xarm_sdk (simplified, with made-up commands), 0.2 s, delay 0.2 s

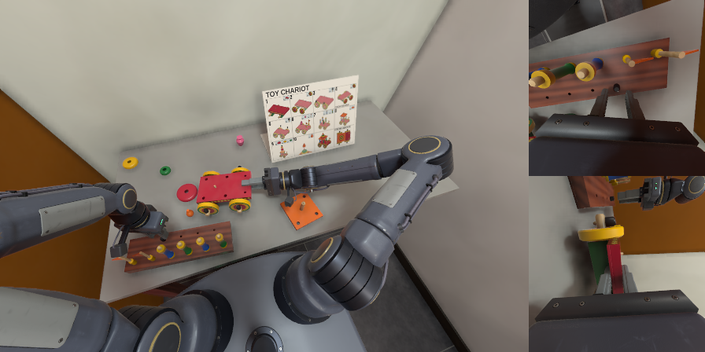R 414 -68 76, 25 96 -14, 4 14 99, 17. L 324 231 70, -2 0 -100, 35 94 0, 31. Base. Camera 41 -22 669, 54 -17 -82, -29 -96 0
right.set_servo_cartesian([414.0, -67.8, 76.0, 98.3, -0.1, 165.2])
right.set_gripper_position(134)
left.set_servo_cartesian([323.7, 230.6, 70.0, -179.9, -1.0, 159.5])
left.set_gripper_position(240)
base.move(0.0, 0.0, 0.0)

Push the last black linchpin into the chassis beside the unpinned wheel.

right.set_servo_cartesian([413.9, -67.7, 77.4, 97.4, -0.2, 165.2])
right.set_gripper_position(57)
left.set_servo_cartesian([323.8, 230.4, 48.9, -179.9, -1.0, 159.5])
base.move(0.1, -0.1, 0.0)
